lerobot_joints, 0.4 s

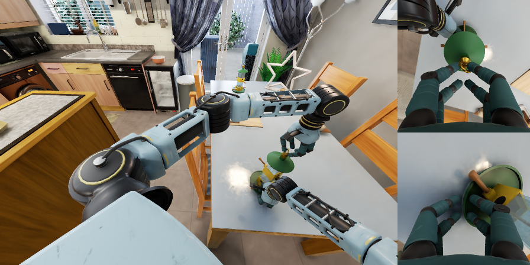R joints 73 1 -114 64 70 -49 50, 516 47 21, 26 13 -96, 86 42 29, 16, tips 19 -14 131, 19 18 132, -19 14 131, -19 -14 131. L joints 89 13 -81 58 82 -93 -64, 597 71 284, 8 -2 -100, 32 95 1, 10, tips 19 13 132, 19 -13 132, -19 -10 131, -19 9 131. Torso joints 754. Base. Head 49 43. Camera 107 62 689, 48 55 -69, 75 -66 0
{"right_j1.pos": 73.1, "right_j2.pos": 1.1, "right_j3.pos": -114.0, "right_j4.pos": 63.6, "right_j5.pos": 69.6, "right_j6.pos": -49.2, "right_j7.pos": 50.0, "right_grip.pos": 14, "right_thumb_x.pos": 18.7, "right_thumb_y.pos": -14.3, "right_thumb_z.pos": 131.2, "right_index_x.pos": 18.6, "right_index_y.pos": 18.0, "right_index_z.pos": 132.2, "right_middle_x.pos": -18.6, "right_middle_y.pos": 13.8, "right_middle_z.pos": 130.8, "right_ring_x.pos": -18.6, "right_ring_y.pos": -14.0, "right_ring_z.pos": 131.1, "left_j1.pos": 88.9, "left_j2.pos": 12.7, "left_j3.pos": -80.8, "left_j4.pos": 58.1, "left_j5.pos": 81.9, "left_j6.pos": -92.8, "left_j7.pos": -64.0, "left_grip.pos": 9, "left_thumb_x.pos": 19.4, "left_thumb_y.pos": 13.1, "left_thumb_z.pos": 131.5, "left_index_x.pos": 18.6, "left_index_y.pos": -13.3, "left_index_z.pos": 132.2, "left_middle_x.pos": -18.6, "left_middle_y.pos": -9.5, "left_middle_z.pos": 130.7, "left_ring_x.pos": -18.6, "left_ring_y.pos": 9.3, "left_ring_z.pos": 130.9, "t1.pos": 753.7, "forward.pos": 0.0, "left.pos": 0.0, "turn_left.pos": 0.0, "pan.pos": 48.7, "tilt.pos": 43.3}

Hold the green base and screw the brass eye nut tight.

{"right_j1.pos": 72.4, "right_j2.pos": 0.8, "right_j3.pos": -113.8, "right_j4.pos": 62.2, "right_j5.pos": 70.6, "right_j6.pos": -49.1, "right_j7.pos": 48.6, "right_grip.pos": 10, "right_thumb_x.pos": 18.7, "right_thumb_y.pos": -13.6, "right_thumb_z.pos": 131.6, "right_index_x.pos": 18.6, "right_index_y.pos": 12.9, "right_index_z.pos": 130.2, "right_middle_x.pos": -18.6, "right_middle_y.pos": 11.6, "right_middle_z.pos": 131.2, "right_ring_x.pos": -18.6, "right_ring_y.pos": -14.2, "right_ring_z.pos": 131.4, "left_j1.pos": 88.6, "left_j2.pos": 12.7, "left_j3.pos": -80.4, "left_j4.pos": 58.0, "left_j5.pos": 82.3, "left_j6.pos": -92.7, "left_j7.pos": -74.6, "left_grip.pos": 0, "left_thumb_x.pos": 18.2, "left_thumb_y.pos": -1.6, "left_thumb_z.pos": 125.2, "left_index_x.pos": 18.6, "left_index_y.pos": 8.8, "left_index_z.pos": 121.0, "left_middle_x.pos": -18.6, "left_middle_y.pos": 8.6, "left_middle_z.pos": 122.5, "left_ring_x.pos": -18.6, "left_ring_y.pos": -8.2, "left_ring_z.pos": 121.7, "t1.pos": 753.2, "forward.pos": -0.2, "left.pos": 0.0, "turn_left.pos": 0.0, "pan.pos": 48.6, "tilt.pos": 43.3}
